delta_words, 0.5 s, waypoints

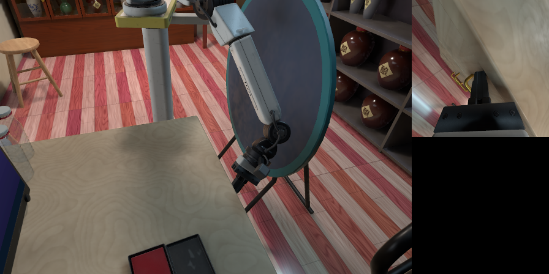R 69 541 459, -57 70 -44, -82 -55 19, 0. Camera 683, 1 62 78, 100 -1 0

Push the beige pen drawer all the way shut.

R right 47 up 43 away 15 tipaway 0 open 65
